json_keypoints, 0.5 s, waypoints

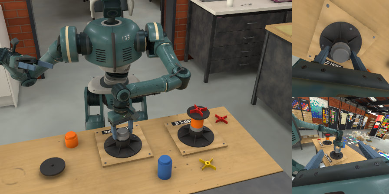R 303 -313 340, 48 87 -7, 83 -43 36, 110. L 471 7 79, 0 0 -100, 42 -91 0, 68. Base. Camera 1532 -49 921, -84 12 -53, 14 99 0
{"right": {"points": [245.9, -417.5, 348.4, 249.6, -284.9, 316.5, 357.3, -340.3, 363.6]}, "left": {"points": [471.5, 6.3, 198.7, 489.4, -33.1, 78.5, 452.4, 46.4, 78.9]}, "base": [0.0, 0.0, 0.000]}

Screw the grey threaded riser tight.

{"right": {"points": [245.9, -417.5, 348.5, 249.6, -284.8, 316.6, 357.4, -340.2, 363.7]}, "left": {"points": [471.3, 6.9, 197.6, 476.8, -30.3, 77.5, 465.1, 44.5, 77.7]}, "base": [-0.1, 0.0, 0.000]}
